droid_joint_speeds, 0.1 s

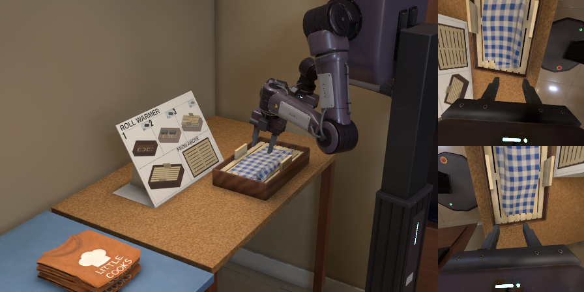R joints -12 4 -10 114 -57 -88 -33, 378 -107 183, 21 5 -98, 96 18 22, 50. L joints -23 12 -10 123 -47 -87 -17, 329 155 183, 20 3 -98, -96 -18 -21, 50. Torso joints 942. Base. Camera -793 1605 1002, 61 -68 -41, -74 -67 0

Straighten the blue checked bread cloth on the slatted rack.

[0.00, -0.04, 0.02, 0.00, 0.01, -0.04, 0.00, 0.54, -0.01, 0.02, -0.01, 0.02, 0.00, 0.01, 0.01, 0.54, 0.000, 0.000, 0.000, 0.00]
